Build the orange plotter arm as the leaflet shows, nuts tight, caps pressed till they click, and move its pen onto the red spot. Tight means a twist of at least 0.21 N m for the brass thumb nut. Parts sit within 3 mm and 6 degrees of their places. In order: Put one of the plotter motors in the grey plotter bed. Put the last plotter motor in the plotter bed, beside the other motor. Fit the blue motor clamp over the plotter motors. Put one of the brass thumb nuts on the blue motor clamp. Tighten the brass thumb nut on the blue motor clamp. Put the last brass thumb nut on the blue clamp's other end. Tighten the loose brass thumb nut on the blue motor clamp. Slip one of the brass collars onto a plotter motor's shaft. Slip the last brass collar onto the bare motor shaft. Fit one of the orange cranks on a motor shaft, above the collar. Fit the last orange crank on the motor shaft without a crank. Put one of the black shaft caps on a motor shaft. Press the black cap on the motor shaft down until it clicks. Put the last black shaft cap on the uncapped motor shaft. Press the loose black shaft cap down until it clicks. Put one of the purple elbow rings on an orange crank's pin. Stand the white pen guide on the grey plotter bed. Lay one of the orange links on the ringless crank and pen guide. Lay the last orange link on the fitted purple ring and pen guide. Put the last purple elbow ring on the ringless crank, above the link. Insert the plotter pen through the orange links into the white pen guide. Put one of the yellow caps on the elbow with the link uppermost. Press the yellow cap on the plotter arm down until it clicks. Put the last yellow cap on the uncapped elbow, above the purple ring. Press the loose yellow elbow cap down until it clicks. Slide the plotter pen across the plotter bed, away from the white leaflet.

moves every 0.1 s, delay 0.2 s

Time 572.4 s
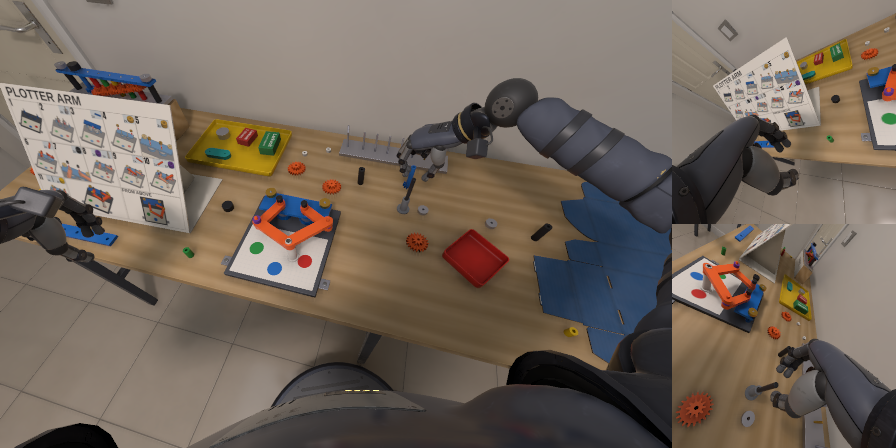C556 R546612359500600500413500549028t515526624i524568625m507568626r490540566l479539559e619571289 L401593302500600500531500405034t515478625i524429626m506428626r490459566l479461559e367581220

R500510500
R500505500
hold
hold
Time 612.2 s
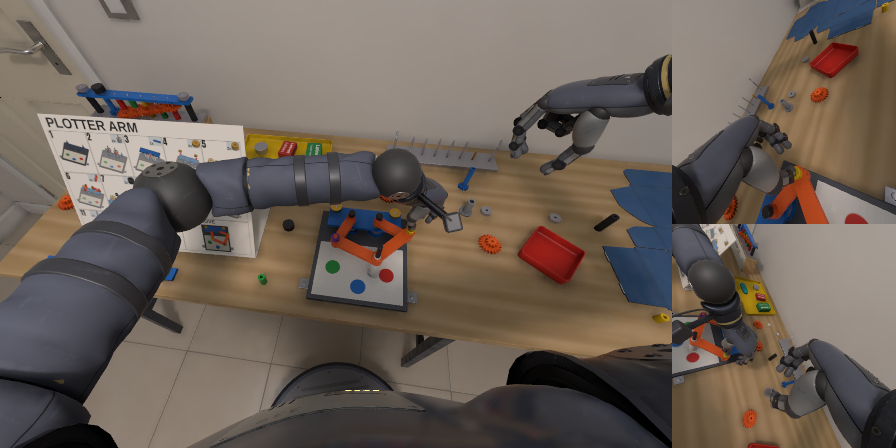C556 R575570326501600500446500584030t516524624i524569626m507570625r490540566l478539559e632572263 L545621332500600500420500440025t514472623i524431626m506432625r490460566l479461559e445571307

L499509500t501506502
L499506500t502507503
L499501501501500500500
L498497500t502506502
L499492499
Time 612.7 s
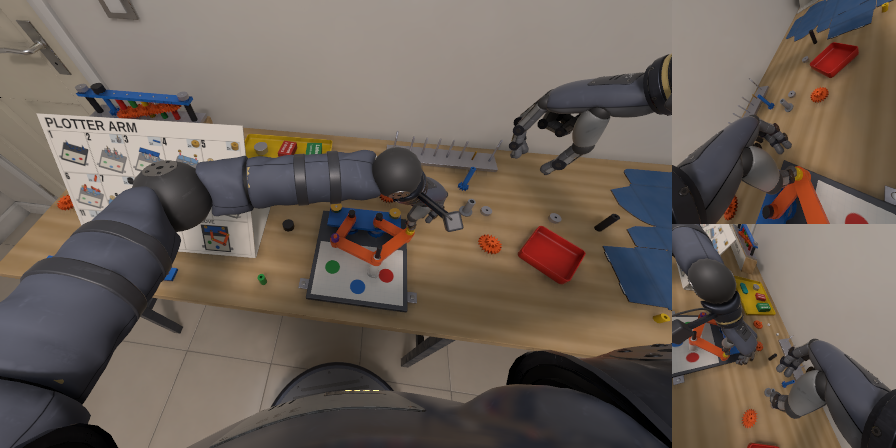C556 R575570326501600500446500584030t516524624i524569626m507570625r490540566l478539559e632572263 L545621331500600499420500440027t515474624i524431626m506432625r490460566l479461559e445571307

L500488500t500502500
L500489500500500500500t499497499
L500493499t499496499
Lt499496499
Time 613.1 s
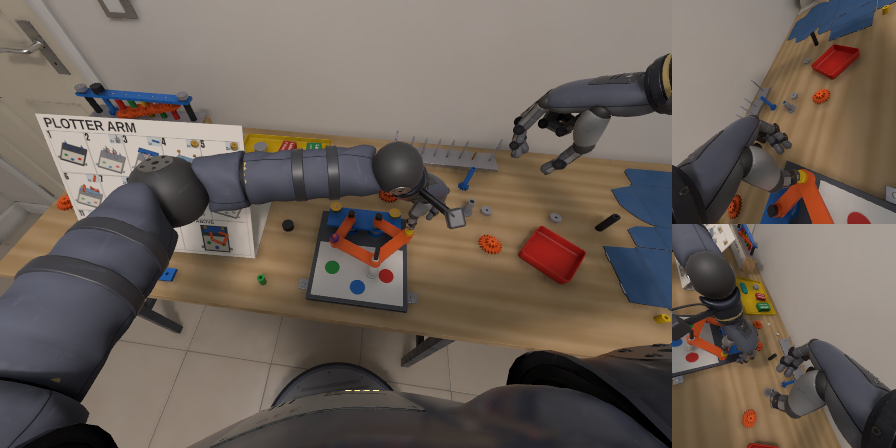C556 R575570326500600500446500584030t516524624i524569626m507570625r490540566l478539559e632572262 L545618331500600500420500439032t516479626i524431626m506432625r490460566l479461559e445569307

L500499500
hold
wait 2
R503494497500502500500 L495493500500499500500t500502500i500498500m500498501e496500500
R508488492500504500500 L488486500500497500500
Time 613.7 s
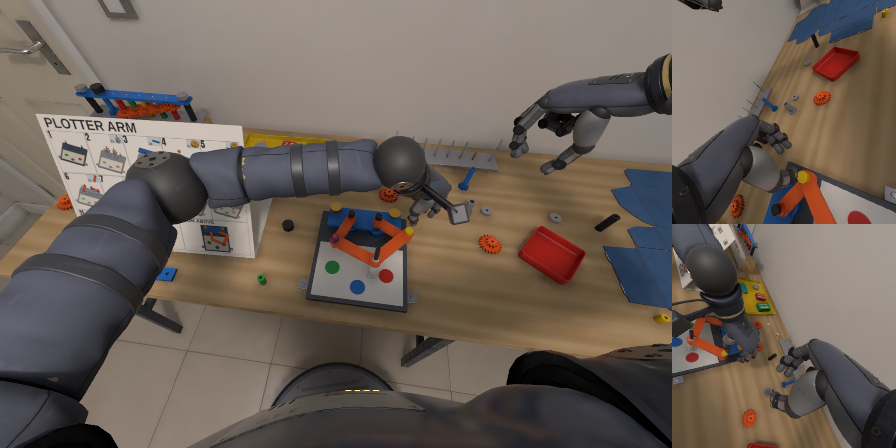C556 R575570326500600500446500584030t516524624i524569626m507570625r490540566l478539559e632572262 L545616331500600500420500439028t515475625i524431626m506432625r490460566l479461559e445568308

R516479483500508500500 L476476501500493500500m500498500
R524472475500513500500e502498494 L465468502500490500500
R530469470500516500500e506490485 L458464501500489500500
R532469469499516500500e508485482 L454464501499488500500
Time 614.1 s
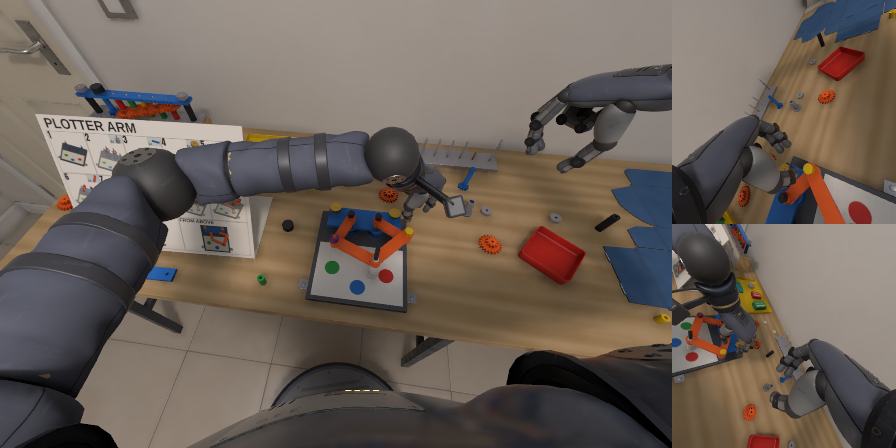C556 R577567323500600500450500587030t516524624i524569626m507570625r490540566l478539559e631572262 L541611331500600500423500437031t515476625i524430626m506430626r490460566l479461559e440565308

R528474472499514499500e507488485 L450469502499486500500
R521482479499511499500e505491488 L447477502500485501500
R512492489499506499500e503495491 L444488503499485501500
R504499496e501498496 L441496503499484500500
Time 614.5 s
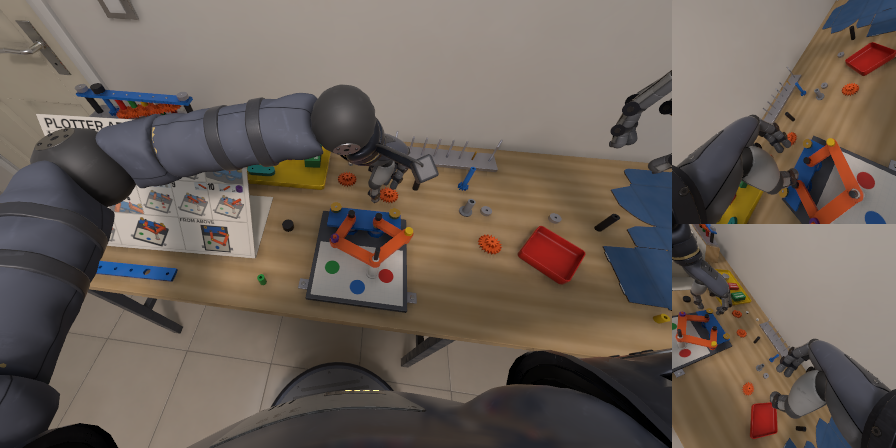C556 R591553311499600501471499596030t516524624i524569626m507570625r490540566l478539559e634569256 L522596332500600500435500424032t515477625i524429626m506430625r490460566l479461559e423558307

R501500499500501500500e500500498 L439500503499483500500
R500500499 L439500502499483501500
L439500502500483501500
L439500502500483501500
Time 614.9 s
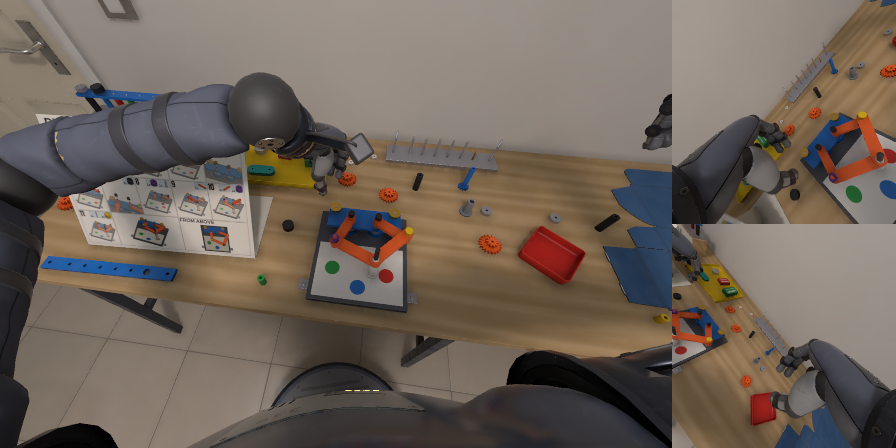C556 R595551306500600500479500598030t516524624i524569626m507570625r490540566l478539559e634568253 L497591333501600500456501410032t515477625i524429626m506430625r490460566l479461559e403556299

L439500503499483501500
L440501503499484500500
L440501503500484500500
L440500502500483501500
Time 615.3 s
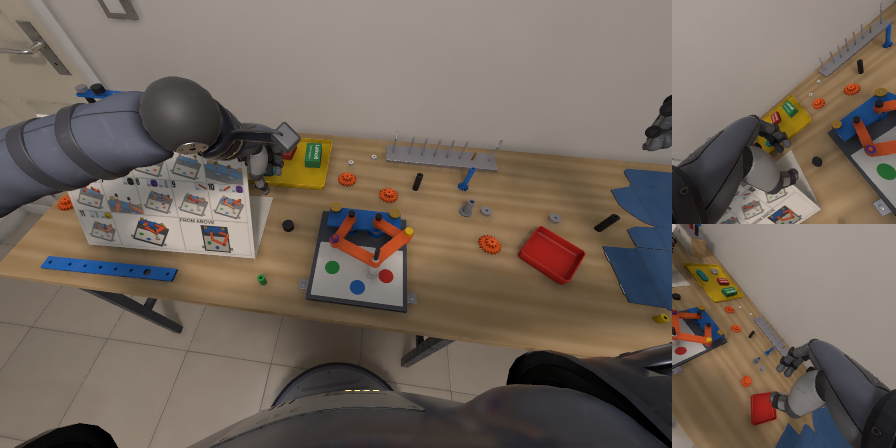C556 R595551306500600501480499598030t516524624i524569626m507570625r490540566l478539559e634568253 L466591335500600500484500401032t515477625i524429626m506430625r490460566l479461559e385556286

L440500502500483501500
L440500503500483500500
L440500503500483500500
L440500503500484501500
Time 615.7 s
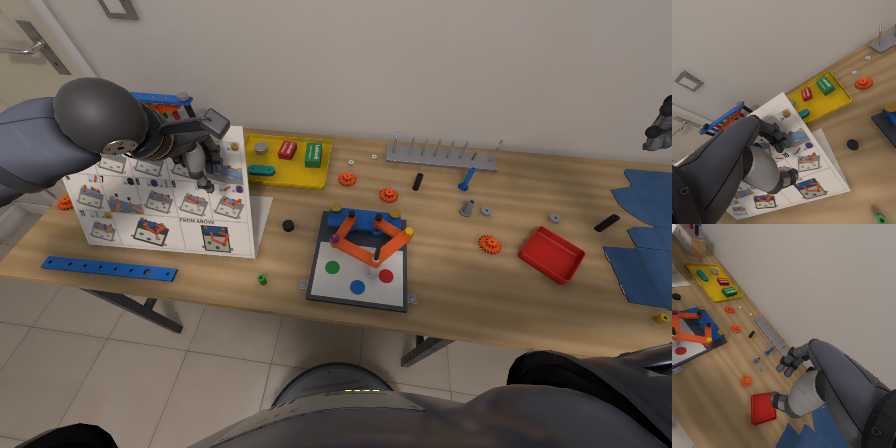C556 R595551306500600500480499598030t516524624i524569626m507570625r490540566l478539559e634568253 L439591336500600500509500400032t515477625i524429626m506430625r490460566l479461559e372555269

L440500503500484501500
L440500502500483500500
L440500502500483500500
L440500503500483501500
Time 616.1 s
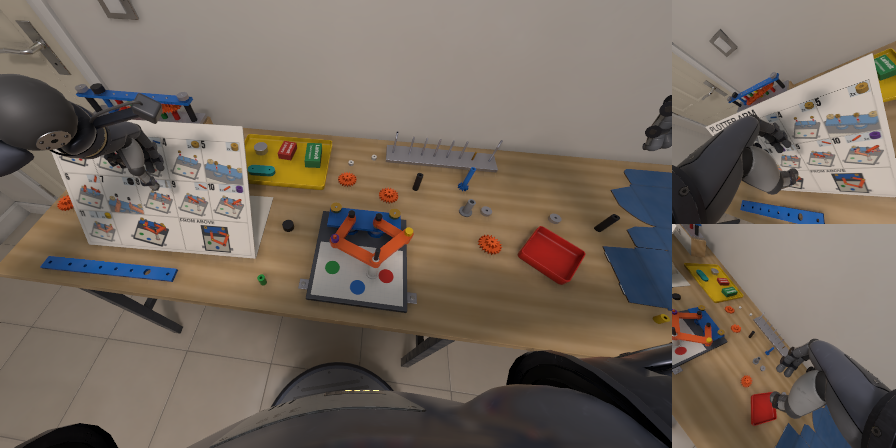C556 R595551306500600501480499598030t516524624i524569626m507570625r490540566l478539559e634568253 L412591337500600500534500406032t515477625i524429626m506430625r490460566l479461559e366554255

L440500503500483501500
L440500503500484501500
L440500503500484500500
L440500502500483500500
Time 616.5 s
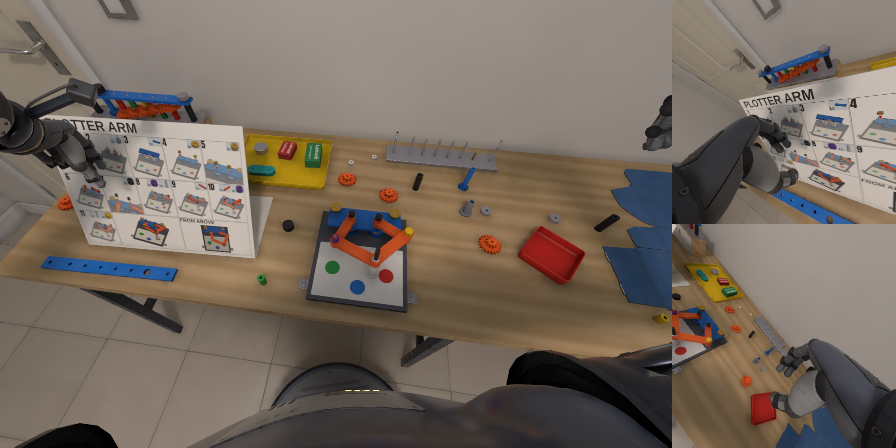C556 R595551306500600501480499598030t516524624i524569626m507570625r490540566l478539559e634568253 L385591338500600500558500418032t515477625i524429626m506430625r490460566l479461559e363553246

L440500502500483501500
L442500503501484501500
L451502503501486501500
L462504502500489501500
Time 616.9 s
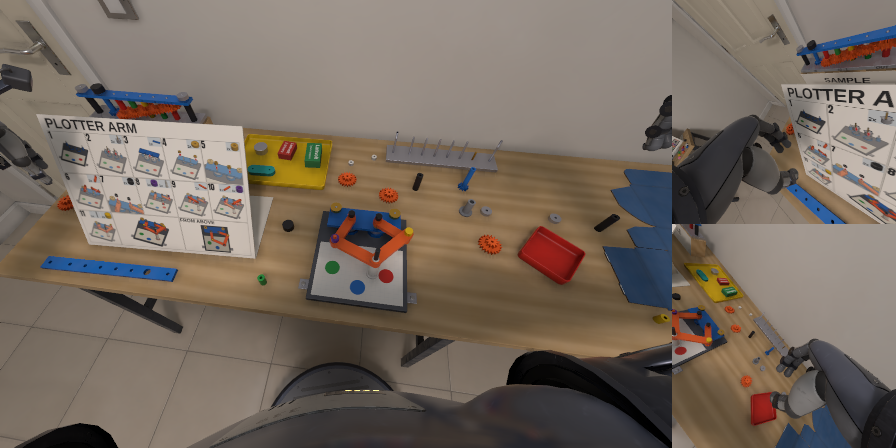C556 R595551306500600501480499598030t516524624i524569626m507570625r490540566l478539559e634568253 L358591339501600499577499436032t515477625i524429626m506430625r490460566l479461559e363553244

L478504501500494501500
L491503501
L497502500500499501500
L500501500
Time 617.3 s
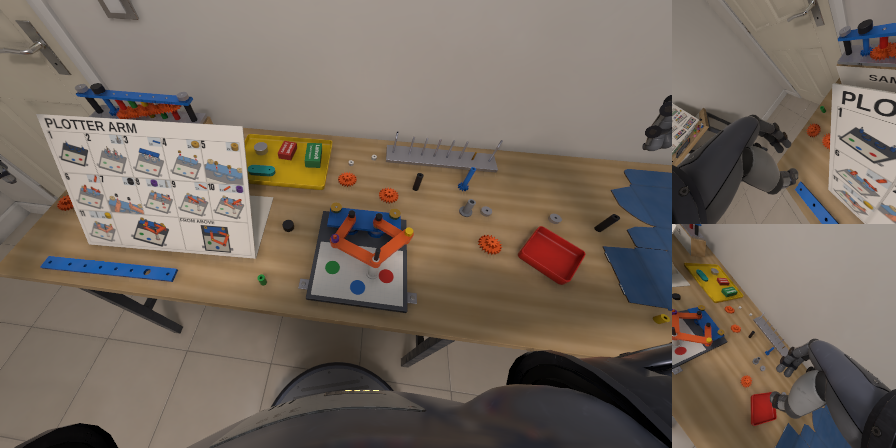C556 R595551306500600501480499598030t516524624i524569626m507570625r490540566l478539559e635568253 L341593340500600500586499449032t515477625i524429626m506430625r490460566l479461559e363554247

hold
hold
hold
hold
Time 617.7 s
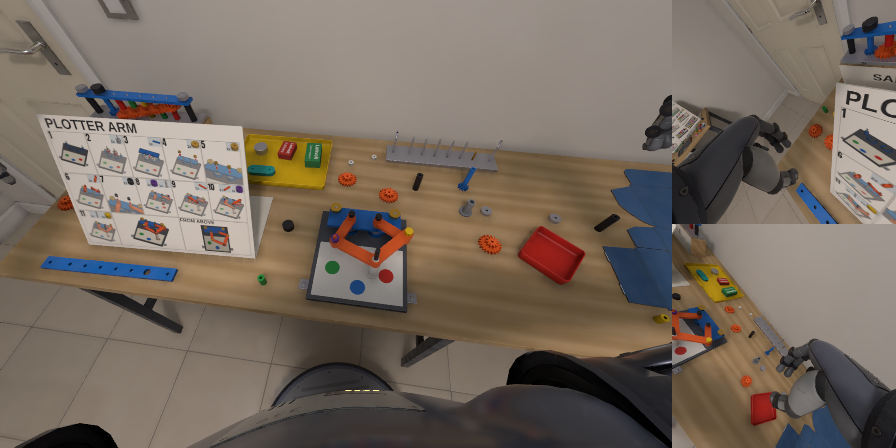C556 R595551306500600500480499598030t516524624i524569626m507570625r490540566l478539559e634568253 L340593340500600500587500450032t515477625i524429626m506430625r490460566l479461559e363554247

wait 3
B500500502
B500500508
B500500518
L500500500 B500500528
L499500499 B500500537
